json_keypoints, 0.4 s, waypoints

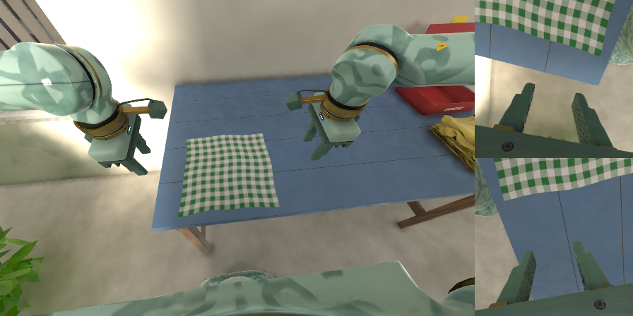R 408 -225 179, 9 0 -100, 100 0 9, 46. L 414 182 181, 10 0 -99, -99 1 -10, 47. Base. Head -7 54. Camera 160 -8 509, 58 -7 -81, -12 -99 0
{"right": {"points": [397.8, -225.3, 298.2, 375.2, -225.1, 175.8, 441.3, -225.4, 181.6]}, "left": {"points": [401.8, 182.0, 300.6, 380.8, 182.2, 177.8, 447.4, 181.7, 184.6]}, "base": [0.0, 0.0, 0.000], "head": [-0.120, 0.949]}

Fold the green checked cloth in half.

{"right": {"points": [408.9, -215.4, 288.6, 383.2, -215.0, 166.2, 453.3, -215.3, 171.7]}, "left": {"points": [413.6, 172.6, 292.4, 390.0, 173.1, 169.6, 459.6, 172.5, 176.2]}, "head": [-0.119, 0.946]}
